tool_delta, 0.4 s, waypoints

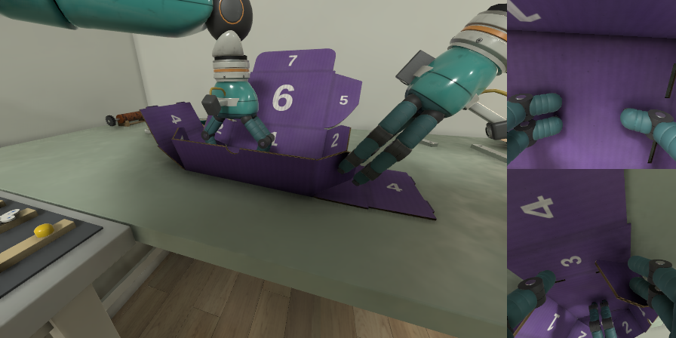R 154 107 257, -48 85 21, -55 -11 -83, 71, tips 0 -44 146, 12 43 147, -12 45 147. L -34 149 358, 1 100 1, -92 1 40, 50, tips 0 34 131, 12 -33 132, -12 -33 132. Base. Head 13 25. Camera 954, 0 42 91, 100 0 0

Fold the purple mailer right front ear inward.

R458491516500500500499t500500500i500500500m500498500 L501501508501501500502t500502503i500500500m500500500 B500500500
